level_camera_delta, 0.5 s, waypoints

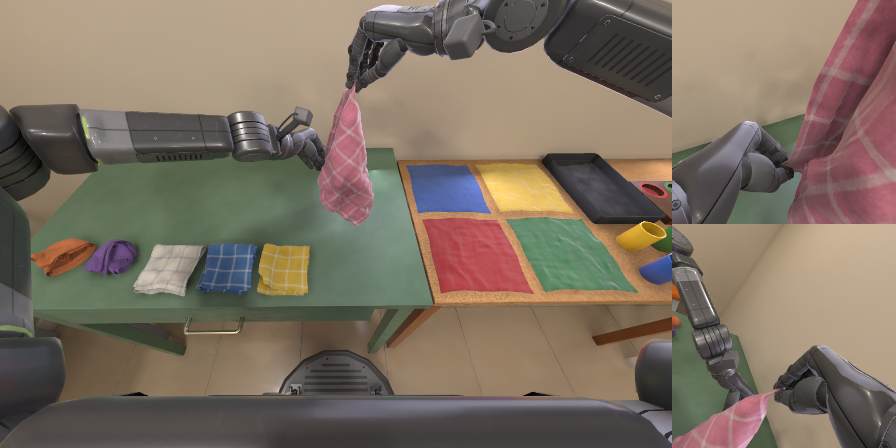R 34 170 426, -42 86 29, -71 -51 48, 0, tips 14 43 125, 21 53 126, 4 50 125, -12 47 122, -28 49 109. L -25 383 480, 56 83 4, -8 10 -99, 0, tips 14 -42 125, 21 -51 126, 6 -48 125, -12 -47 122, -28 -49 110. Base. Head 0 52. Camera 1416, 0 80 60, 100 0 0

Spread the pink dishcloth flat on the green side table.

R539486474502489505500t505531485i498480492m501492496r500500500l500501500 L489462469502503504500t505469485i498519491m499508496r500500500l500499500 B500500500
